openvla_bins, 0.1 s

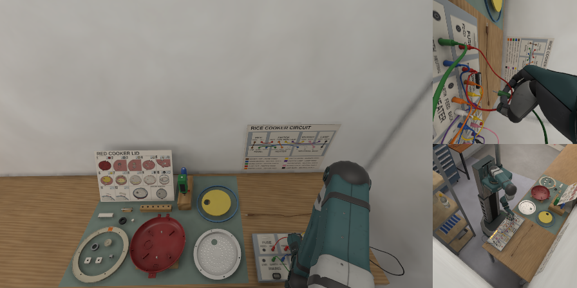R 363 418 831, 70 30 64, -30 -69 66, 0, tips 16 35 106, 19 55 108, 6 45 63. Base. Camera 1015, 0 -75 -66

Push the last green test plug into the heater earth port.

128 137 133 126 130 121 0 128 128 128 128 128 128 128 128 128 128 128 128
